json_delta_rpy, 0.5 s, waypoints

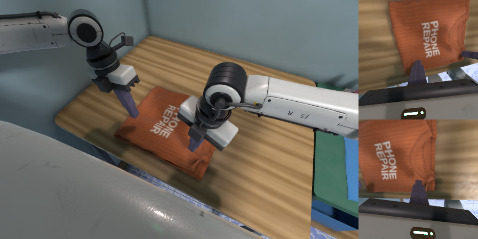R 358 83 870, 1 15 -99, -27 -95 -15, 0. L 379 297 894, -1 -21 -98, -5 -98 21, 0. Base. Head 24 54. Camera 136 30 1321, 53 24 -81, 41 -91 0

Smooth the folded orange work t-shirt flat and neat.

{"right": {"position": {"x": -14.0, "y": 6.9, "z": -8.0}, "rotation": {"roll": -1.8, "pitch": 0.3, "yaw": -1.5}}, "left": {"position": {"x": -20.7, "y": -2.7, "z": 0.0}, "rotation": {"roll": -1.3, "pitch": 0.4, "yaw": 0.1}}}
